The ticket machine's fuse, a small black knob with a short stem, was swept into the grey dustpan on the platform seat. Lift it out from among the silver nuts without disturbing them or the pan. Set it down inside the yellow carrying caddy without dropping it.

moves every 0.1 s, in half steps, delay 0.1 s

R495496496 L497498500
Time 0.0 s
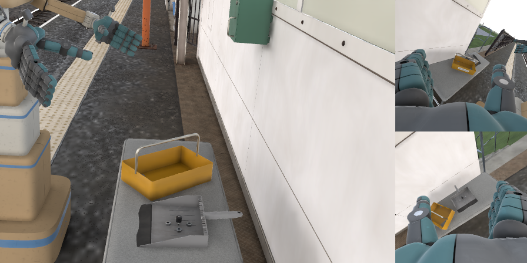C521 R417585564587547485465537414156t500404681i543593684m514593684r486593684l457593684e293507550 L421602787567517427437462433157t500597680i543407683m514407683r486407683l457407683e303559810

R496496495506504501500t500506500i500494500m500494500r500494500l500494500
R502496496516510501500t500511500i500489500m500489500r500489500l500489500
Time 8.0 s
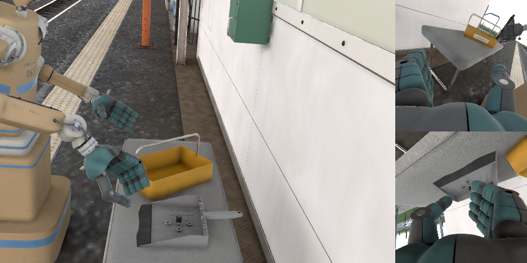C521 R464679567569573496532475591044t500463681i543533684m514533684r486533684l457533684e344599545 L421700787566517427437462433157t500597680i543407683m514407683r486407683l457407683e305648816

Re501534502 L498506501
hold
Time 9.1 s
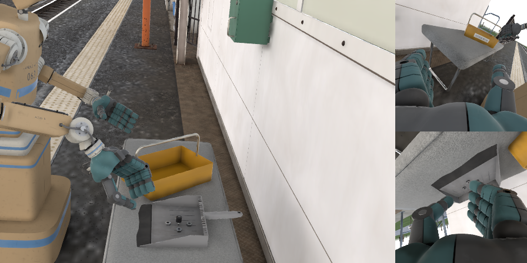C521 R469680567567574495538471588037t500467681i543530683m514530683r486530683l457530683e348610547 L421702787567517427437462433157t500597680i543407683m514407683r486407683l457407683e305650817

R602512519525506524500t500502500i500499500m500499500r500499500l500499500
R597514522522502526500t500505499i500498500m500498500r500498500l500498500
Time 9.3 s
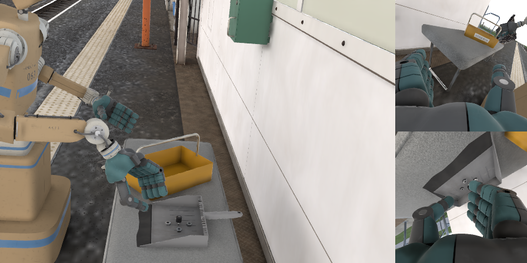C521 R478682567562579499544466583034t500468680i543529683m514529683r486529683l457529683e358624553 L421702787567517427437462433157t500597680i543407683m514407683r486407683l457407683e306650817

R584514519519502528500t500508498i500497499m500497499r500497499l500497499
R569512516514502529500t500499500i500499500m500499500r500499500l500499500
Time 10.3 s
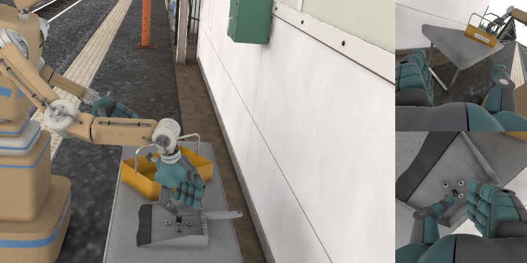C521 R505689574523596518562472573031t500470680i543527684m514527684r486527684l457527684e408627583 L421702787567517427437462433157t500597680i543407683m514407683r486407683l457407683e305650817

R495518496
R491536494
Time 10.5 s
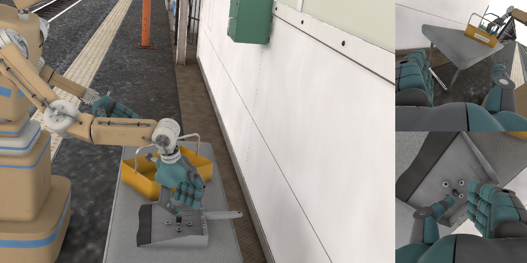C521 R505689573523596517562472573031t500470680i543527684m514527684r486527684l457527684e407627583 L421702787567517427437462433157t500597680i543407683m514407683r486407683l457407683e305650817

R492542496
R493532498
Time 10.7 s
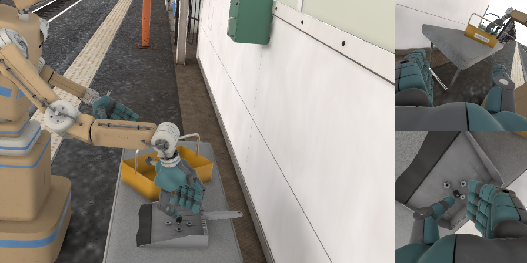C521 R505693573523596517562472573031t500470680i543527684m514527684r486527684l457527684e407628584 L421702787567517427437462433157t500597680i543407683m514407683r486407683l457407683e305650817

R494524502
R493518500t500502500i500497500m500497500r500497500l500497500
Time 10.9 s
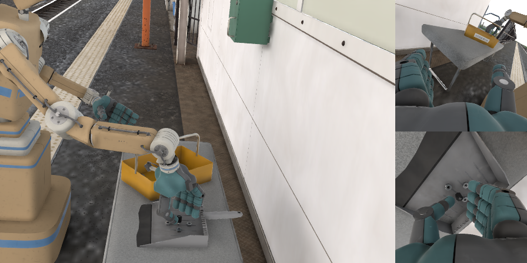C521 R505696572523596517562472573031t500470680i543527684m514527684r486527684l457527684e408629585 L421702787567517427437462433157t500597680i543407683m514407683r486407683l457407683e305650817

R493508500t500504500i500495500m500495500r500495500l500495500
R494502502i500495500m500495500r500495500l500495500
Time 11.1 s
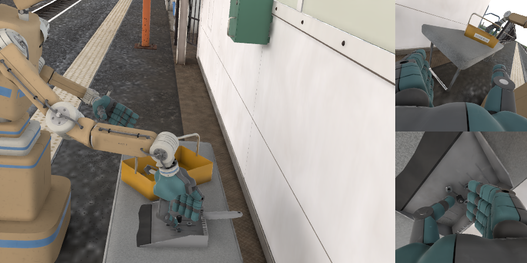C521 R504700572523596517562472573030t500470680i543527684m514527684r486527684l457527684e408630586 L421702787567517427437462433157t500597680i543407683m514407683r486407683l457407683e305650817

Rt500504500i500495500m500495500r500495500l500495500
Rt500504500i500495500m500495500r500495500l500495500
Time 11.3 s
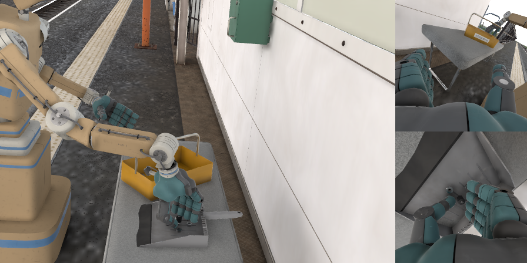C521 R504700572523596517562472573025t500473680i543523684m514523684r486523684l457523684e408630586 L421702787567517427437462433157t500597680i543407683m514407683r486407683l457407683e305650817

Rt500504500i500495500m500495500r500495500l500495500
Rt500504500i500495500m500495500r500495500l500495500
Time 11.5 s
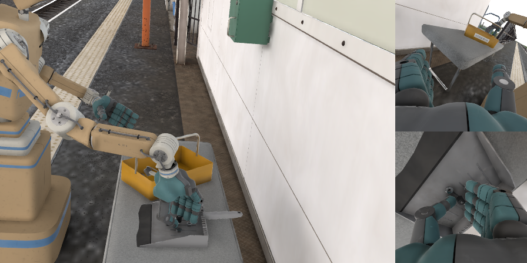C521 R504700572523596517562472573022t500474680i543521684m514521684r486521684l457521684e408630586 L421702787567517427437462433157t500597680i543407683m514407683r486407683l457407683e305650817

Rt500504500i500495500m500495500r500495500l500495500
Rt500504500i500495500m500495500r500495500l500495500
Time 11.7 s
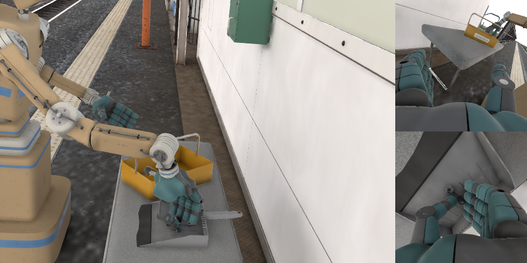C521 R504700572523596517562472573016t500476680i543518684m514518684r486518684l457518684e408630586 L421702787567517427437462433157t500597680i543407683m514407683r486407683l457407683e305650817

Rt500499500i500495500m500499500r500495500l500495500
Rt500499500i500494500m500501500r500494500l500494500
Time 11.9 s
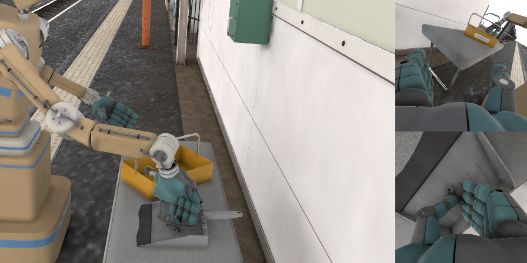C521 R504700572523596517562472573012t500478680i543515684m514515684r486515684l457515684e408630586 L421702787567517427437462433157t500597680i543407683m514407683r486407683l457407683e305650817

Ri500494500r500494500l500494500
Ri500494500r500494500l500494500
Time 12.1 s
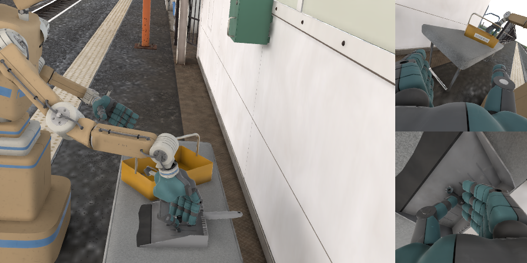C521 R504700572523596517562472573011t500477680i543513684m514513684r486513684l457513684e408630586 L421702787567517427437462433157t500597680i543407683m514407683r486407683l457407683e305650817

R493494500t500503499i500499499m500499499r500499499l500499499
R493480500t500507498i500498499m500499499r500498499l500498499
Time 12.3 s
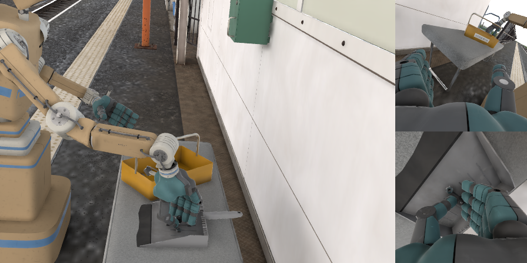C521 R504700572523596517562472573010t500476681i543512684m514512684r486512684l457512684e408630586 L421702787567517427437462433157t500597680i543407683m514407683r486407683l457407683e305650817

R496462501t500509497i500498498m500499498r500498498l500498498
R498444504500502490500m500498499
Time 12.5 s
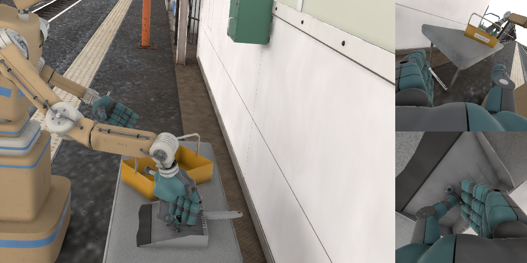C521 R504699572523596517562472573010t500476680i543512684m514512684r486512684l457512684e408630585 L421702787567517427437462433157t500597680i543407683m514407683r486407683l457407683e305650817

R497432510501502482500i500497499r500497499l500497499
R493422518502502473500
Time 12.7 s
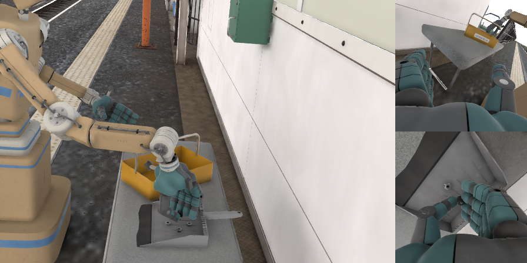C521 R505693573526595517562470573009t500477680i543512683m514512683r486512683l457512683e405630583 L421702787567517427437462433157t500597680i543407683m514407683r486407683l457407683e305650817

R492410529503502468500
R486408541503502468500
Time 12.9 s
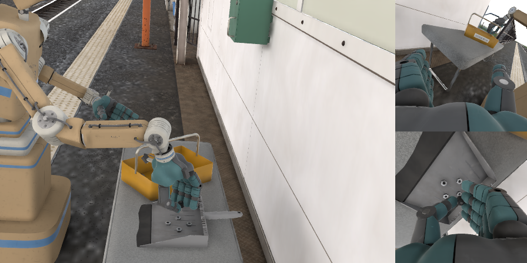C521 R505685575535592517559465572008t500478680i543512683m514512683r486512683l457512683e398632577 L421702787567517427437462433157t500597680i543407683m514407683r486407683l457407683e305650817

R483410550504502469500
R478416561505502474500
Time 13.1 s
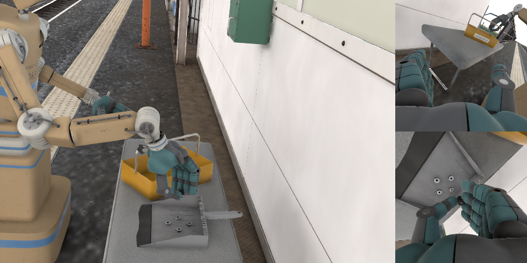C521 R503675579546587517555457572008t500478680i543512684m514512684r486512684l457512684e390632570 L421702787567517427437462433157t500597680i543407683m514407683r486407683l457407683e305650817

R473424568505500476500
R468432574504500479500
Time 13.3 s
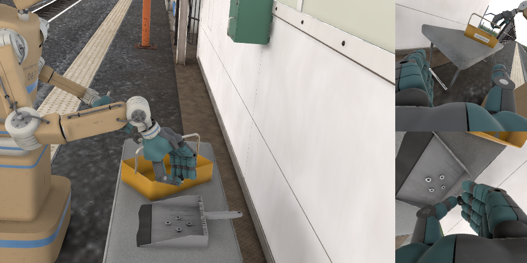C521 R502668584553583517552453571008t500478680i543512684m514512684r486512684l457512684e384631565 L421702787567517427437462433157t500597680i543407683m514407683r486407683l457407683e305650817

R464440579504500482500
R462450583504500485500
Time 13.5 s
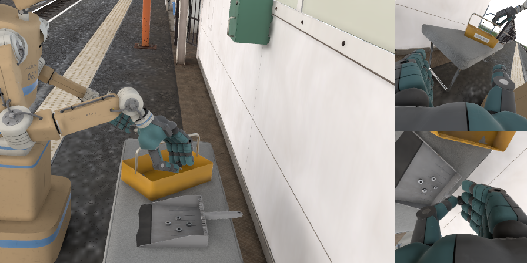C521 R499661592559578518548448571008t500478680i543512684m514512684r486512684l457512684e379629562 L421702787567517427437462433157t500597680i543407683m514407683r486407683l457407683e305650817

R462458586503500488500
R459466588501500492500
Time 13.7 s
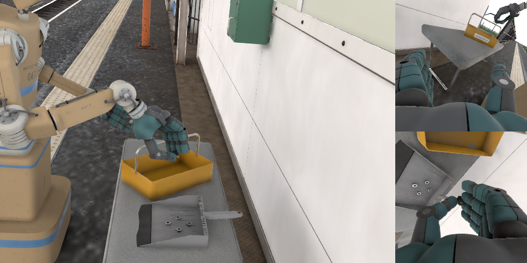C521 R495653604565573519544443570008t500478680i543512684m514512684r486512684l457512684e377628560 L421702787567517427437462433157t500597680i543407683m514407683r486407683l457407683e305650817

R457474592501498494500
R455482594
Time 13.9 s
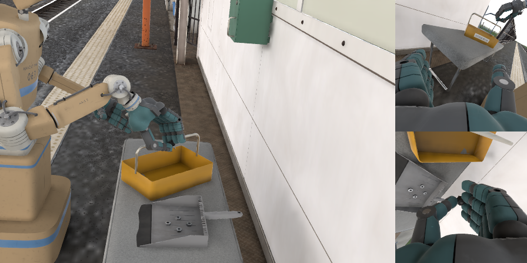C521 R492651611567571519543442569008t500478680i543512684m514512684r486512684l457512684e377631562 L421702787567517427437462433157t500597680i543407683m514407683r486407683l457407683e305650817

R455490594502500499500
R456498595
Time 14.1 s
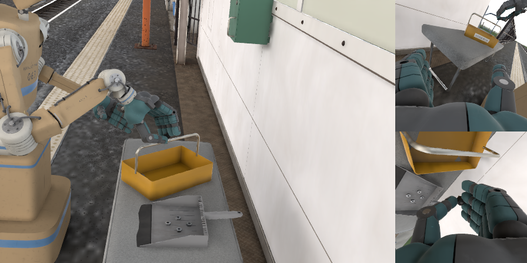C521 R486648624569570519541441570008t500478680i543512684m514512684r486512684l457512684e379638567 L421702787567517427437462433157t500597680i543407683m514407683r486407683l457407683e305650817

R456506595
R458514594500498503500
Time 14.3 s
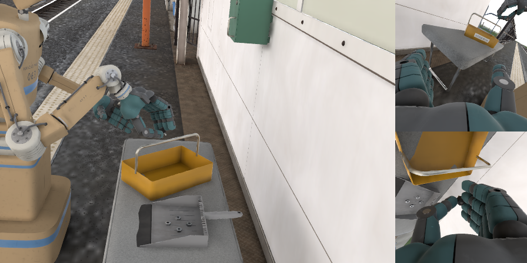C521 R481648634569570519541440569008t500478680i543512684m514512684r486512684l457512684e382647577 L421702787567517427437462433157t500597680i543407683m514407683r486407683l457407683e305650817

R457522592
R459534588
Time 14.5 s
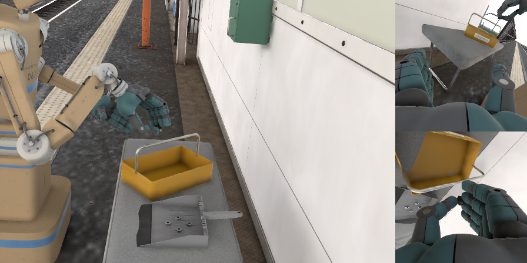C521 R478648642569570519541440569008t500478680i543512684m514512684r486512684l457512684e384658592 L421702787567517427437462433157t500597680i543407683m514407683r486407683l457407683e305650817

R464544579500500503500
R476556561500500500500
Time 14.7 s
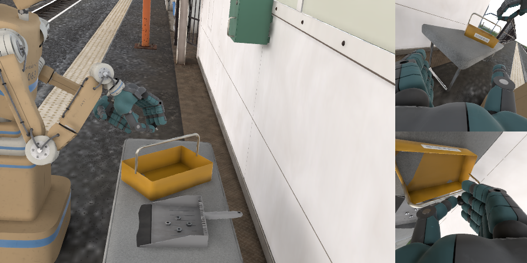C521 R472652654569570519541441569008t500478680i543512684m514512684r486512684l457512684e382669612 L421702787567517427437462433157t500597680i543407683m514407683r486407683l457407683e305650817

R486564541499502496500
R496562515500502493500
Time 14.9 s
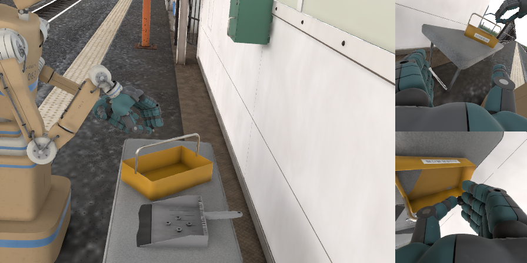C521 R470658661569570519541441569008t500478680i543512684m514512684r486512684l457512684e374675630 L421702787567517427437462433157t500597680i543407683m514407683r486407683l457407683e305650817

R505550496498502491500
R506530491500502493500
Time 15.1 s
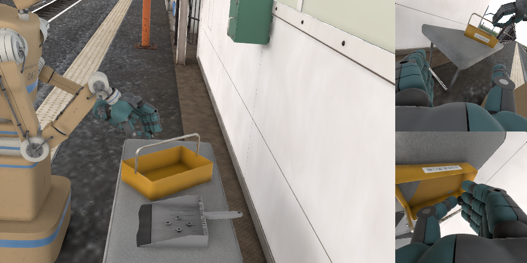C521 R469663663570569518541440569008t500478680i543512684m514512684r486512684l457512684e365678639 L421702787567517427437462433157t500597680i543407683m514407683r486407683l457407683e305650817

R502512496
hold
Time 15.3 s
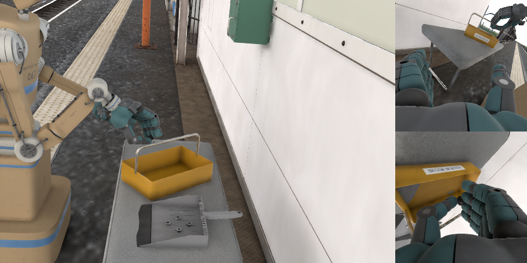C521 R470669662572567517540439569008t500478680i543512684m514512684r486512684l457512684e360679640 L421702787567517427437462433157t500597680i543407683m514407683r486407683l457407683e305650817

Rr500496498
hold
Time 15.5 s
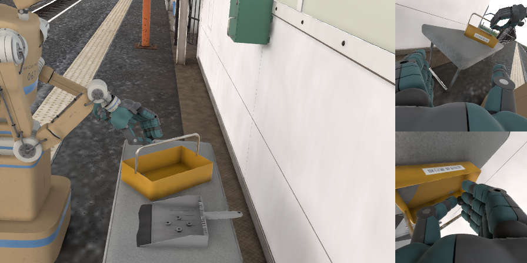C521 R470669662573567517539439569008t500478680i543512684m514512684r486512684l457512684e360679640 L421702787567517427437462433157t500597680i543407683m514407683r486407683l457407683e305650817

hold
R499498498
hold
R498498497
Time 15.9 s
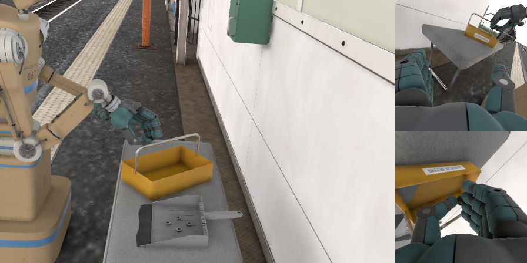C521 R470669662573567517539439569008t500478680i543512684m514512684r486512684l457512684e360679640 L421702787567517427437462433157t500597680i543407683m514407683r486407683l457407683e305650817

hold
hold
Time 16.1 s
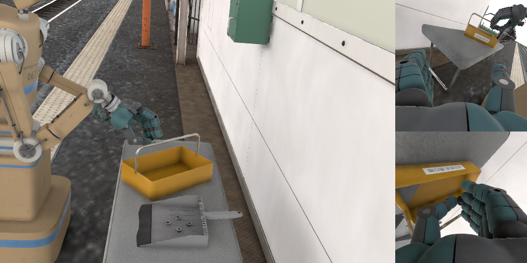C521 R470669662573567517539439569008t500478680i543512684m514512684r486512684l457512684e360679640 L421702787567517427437462433157t500597680i543407683m514407683r486407683l457407683e305650817

hold
R513518488500502493500
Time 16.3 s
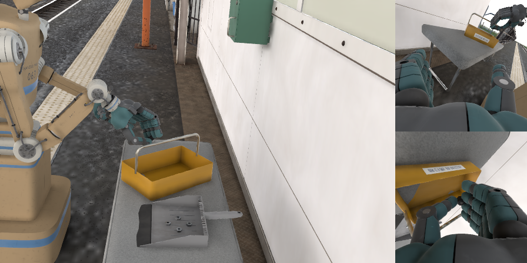C521 R470669662573567517539439569008t500478680i543512684m514512684r486512684l457512684e360679640 L421702787567517427437462433157t500597680i543407683m514407683r486407683l457407683e305650817

R528538474499506486500
R529552468500510487500
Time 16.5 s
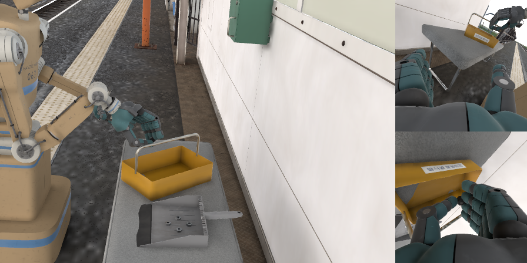C521 R472670661574565517539439569008t500478680i543512684m514512684r486512684l457512684e359679639 L421702787567517427437462433157t500597680i543407683m514407683r486407683l457407683e305650817

R527556472500512490500
R523558478500514497500
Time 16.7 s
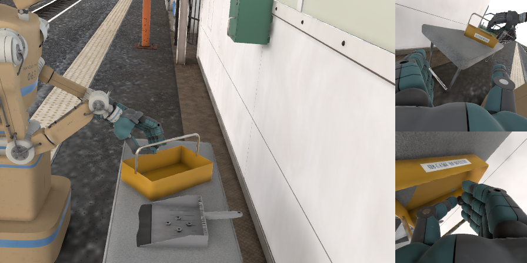C521 R476677657578561513538437567008t500478680i543512684m514512684r486512684l457512684e355680637 L421702787567517427437462433157t500597680i543407683m514407683r486407683l457407683e305650817

R521554482501516502500
R518548484503518508500
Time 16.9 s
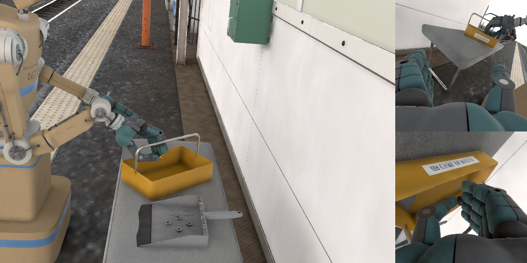C521 R478682655579561510541436565008t500478680i543512684m514512684r486512684l457512684e353680637 L421702787567517427437462433157t500597680i543407683m514407683r486407683l457407683e305650817

R516546488504518512500
R513542490502518516500
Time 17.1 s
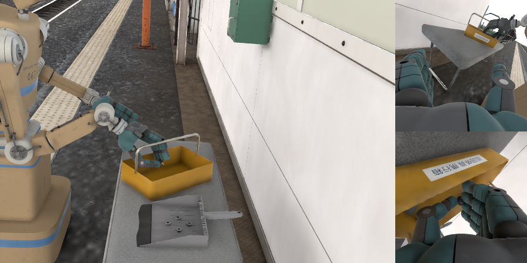C521 R481689653577564505548437561008t500478680i543512684m514512684r486512684l457512684e354680637 L421702787567517427437462433157t500597680i543407683m514407683r486407683l457407683e305650817

R510538493503516518500
R509530496503514518500
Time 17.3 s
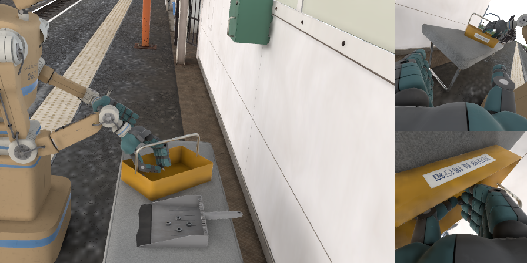C521 R482693652574567501554439558008t500478680i543512684m514512684r486512684l457512684e357680638 L421702787567517427437462433157t500597680i543407683m514407683r486407683l457407683e305650817

R506524495503512518500
R503518498504510515500
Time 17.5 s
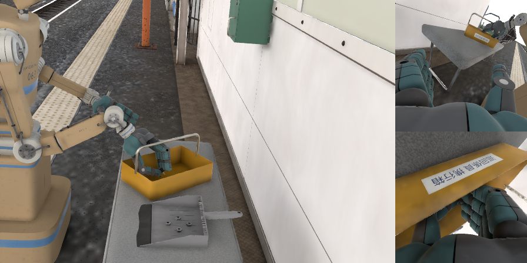C521 R483696652569572498561442554008t500478680i543512684m514512684r486512684l457512684e360679638 L421702787567517427437462433157t500597680i543407683m514407683r486407683l457407683e305650817

R502514499503508510500
R502510499502504506500
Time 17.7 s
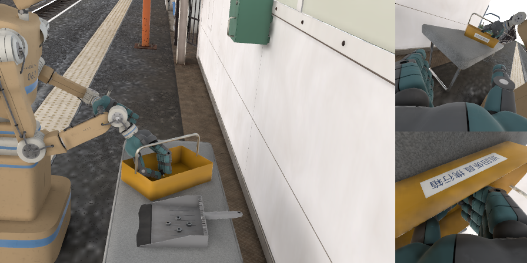C521 R484699651564577496568446550008t500478680i543512684m514512684r486512684l457512684e364678638 L421702787567517427437462433157t500597680i543407683m514407683r486407683l457407683e305650817

R500508500501502504500
R499506498t500505499i500498499r500495498l500498499
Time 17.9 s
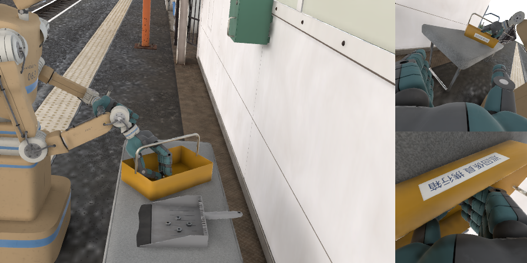C521 R484700651563578496569447549008t500478680i543512684m514512684r486512684l457512684e365678638 L421702787567517427437462433157t500597680i543407683m514407683r486407683l457407683e305650817

Rt500505499i500497499l500497499
hold
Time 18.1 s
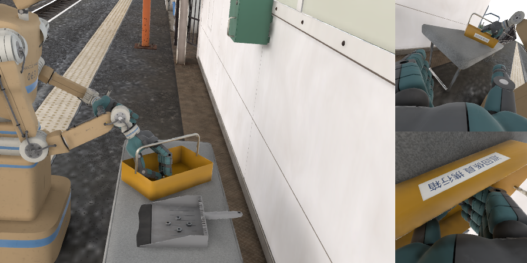C521 R484700652562578496570447549008t500478680i543512684m514512684r486512684l457512684e366678638 L421702787567517427437462433157t500597680i543407683m514407683r486407683l457407683e305650817

Rt500505499r500494497
Rt500504499i500498499m500498499r500496498l500498499
R498506501t500501500i500499500m500499500r500499500l500499500
R500504500t500499500i500501500m500501500r500501500l500501500
R501504502t500498500i500501500m500501500r500501500l500501500
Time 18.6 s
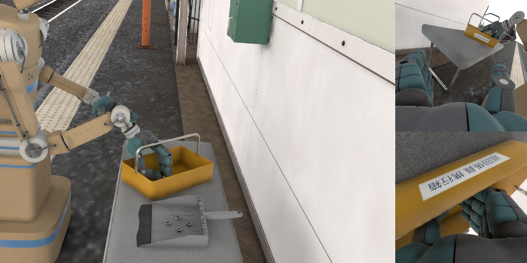C521 R484700651562578496570447549008t500478680i543512684m514512684r486512684l457512684e366678638 L421702787567517427437462433157t500597680i543407683m514407683r486407683l457407683e305650817

Rt500497500i500502500m500502500r500502500l500502500
R498502501t500496500i500502499m500502499r500502499l500502499
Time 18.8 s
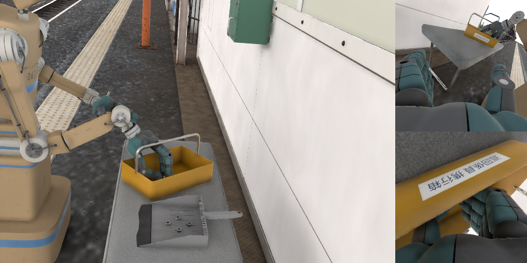C521 R484700652562578496570447549009t500478680i543513684m514513684r486513684l457513684e367678638 L421702787567517427437462433157t500597680i543407683m514407683r486407683l457407683e305650817

R497498500t500492501i500507500m500507500r500507500l500507500
R497496500t500484501i500514500m500514499r500514500l500514500
